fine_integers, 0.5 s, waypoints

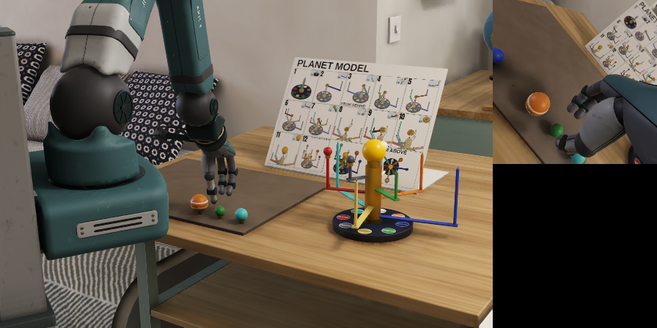R 374 299 884, 0 0 -100, 75 67 0, 38, tips 15 20 124, 24 73 125, 6 73 125. Base. Camera -169 -1032 1372, 40 87 -29, 91 -42 -3
37429,29856,88448,12841,28665,-78,3754,1507,2044,12413,2376,7310,12501,635,7286,12478,0,0,0

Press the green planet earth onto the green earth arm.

37383,29970,85593,12841,28673,-70,3752,1524,2068,12405,2376,7329,12495,632,7306,12482,4,0,-2
